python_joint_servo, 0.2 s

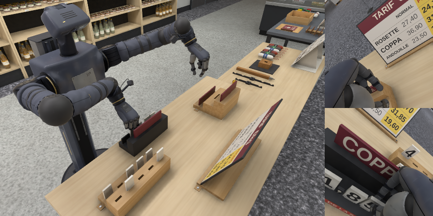R joints 108 16 -103 129 67 -90 121, 398 -5 78, -2 1 -100, 99 -11 -2, 0, tips 15 37 124, 16 55 126, 7 44 67, -10 41 59, -22 41 53. L joints 107 60 -77 101 80 -88 40, 558 300 271, 0 0 -100, -100 0 0, 8, tips 15 -31 125, 16 -63 126, 7 -44 74, -10 -40 66, -21 -39 59. Torso joints 618. Camera 924 -545 758, -44 66 -61, 83 55 0
right.servo_j([1.887, 0.277, -1.805, 2.253, 1.167, -1.571, 2.113])
right.gripper.move(0.000)
right.move_thumb(0.015, 0.037, 0.124)
right.move_index(0.016, 0.055, 0.126)
right.move_middle(0.007, 0.044, 0.067)
right.move_ring(-0.010, 0.041, 0.059)
right.move_little(-0.022, 0.041, 0.053)
left.servo_j([1.871, 1.040, -1.338, 1.755, 1.389, -1.533, 0.696])
left.gripper.move(0.008)
left.move_thumb(0.015, -0.031, 0.125)
left.move_index(0.016, -0.063, 0.126)
left.move_middle(0.007, -0.044, 0.074)
left.move_ring(-0.010, -0.040, 0.066)
left.move_little(-0.021, -0.039, 0.059)
torso.move(0.618)

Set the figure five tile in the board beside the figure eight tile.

right.servo_j([1.877, 0.274, -1.815, 2.253, 1.152, -1.570, 2.119])
right.move_thumb(0.016, 0.043, 0.122)
right.move_index(0.017, 0.049, 0.124)
right.move_ring(-0.010, 0.041, 0.060)
right.move_little(-0.021, 0.041, 0.054)
left.move_thumb(0.015, -0.030, 0.125)
left.move_index(0.015, -0.063, 0.126)
left.move_middle(0.007, -0.044, 0.073)
left.move_ring(-0.010, -0.040, 0.065)
